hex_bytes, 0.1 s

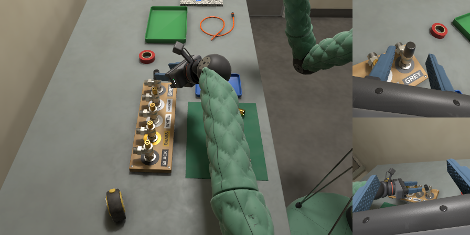R 156 378 868, -88 7 -47, -46 14 88, 110. L -48 621 696, -64 50 58, 67 0 74, 51. Camera 753, -2 77 63, 100 2 0

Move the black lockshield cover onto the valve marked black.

8008008008008008000007F8804866800800800894
